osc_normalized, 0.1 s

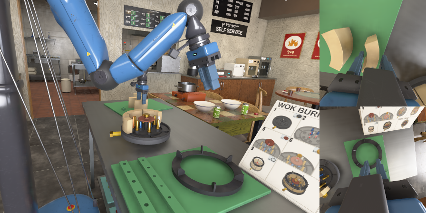R 505 -478 1144, 34 -21 -91, -4 -98 21, 22. L 578 273 896, 0 0 -100, 20 -98 0, 52. Base. Camera 90 -918 1226, 45 85 -27, 89 -45 7

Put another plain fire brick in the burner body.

[0.000, 0.000, 0.000, 0.000, 0.000, 0.000, 0.53, 0.002, -0.001, -0.003, 0.000, 0.000, 0.000, 0.75, 0.000, 0.000, 0.000]
